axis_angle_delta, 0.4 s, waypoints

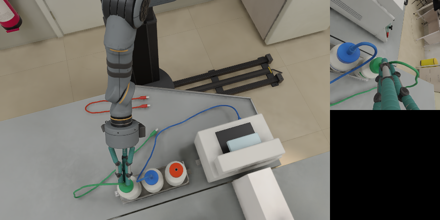R 702 -195 189, 71 -23 -67, 64 -21 74, 11. Base. Camera 840 -96 1023, -37 11 -92, 30 95 -1

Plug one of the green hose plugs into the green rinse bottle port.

position: 0.0 0.0 0.5; rotation: -0.90 -0.41 0.13 0.4; gripper: 0.0
base: 0.0 0.0 0.0
